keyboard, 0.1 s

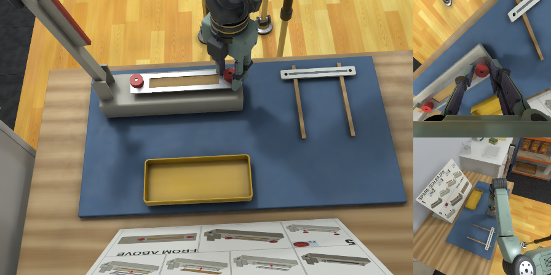R 9 674 448, 0 100 -1, 81 0 -59, 34. Camera 1580, -5 91 41, 100 6 0

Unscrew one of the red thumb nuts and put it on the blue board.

> x14
